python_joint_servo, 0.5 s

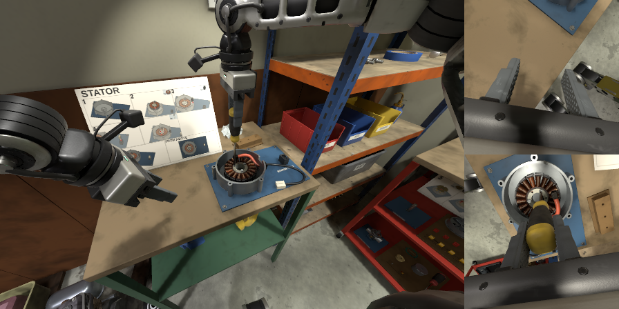R joints 126 24 -116 83 -58 85 136, 485 -122 227, 2 0 -100, 100 5 2, 29. L joints 115 50 -106 134 -90 55 -151, 360 73 150, 26 -41 -88, -84 -54 0, 54. Torso joints 377. Base. Head -14 40. Camera 122 -21 420, 74 -19 -65, -25 -97 0
right.servo_j([2.193, 0.426, -2.029, 1.444, -1.009, 1.488, 2.381])
right.gripper.move(0.029)
left.servo_j([1.999, 0.865, -1.855, 2.332, -1.573, 0.965, -2.643])
left.gripper.move(0.054)
torso.move(0.377)
base.move(0.000, 0.000, 0.000)
head.move(-0.250, 0.701)

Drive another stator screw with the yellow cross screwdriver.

right.servo_j([2.174, 0.449, -1.951, 1.436, -1.042, 1.556, 1.817])
right.gripper.move(0.019)
left.servo_j([1.999, 0.864, -1.854, 2.332, -1.572, 0.965, -2.643])
